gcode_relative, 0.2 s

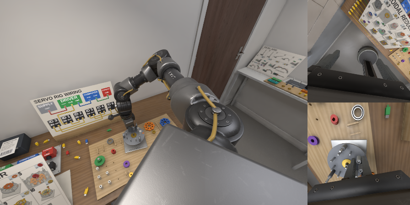R 466 -402 104, 1 1 -100, 85 -52 0, 18. L 521 359 445, 0 0 -100, 0 -100 0, 110. Base. Head -60 42. Camera 92 -72 754, 37 -64 -67, -87 -50 0

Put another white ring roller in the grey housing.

T1 G91 G1 X-0.1 Y0.1 Z7.7
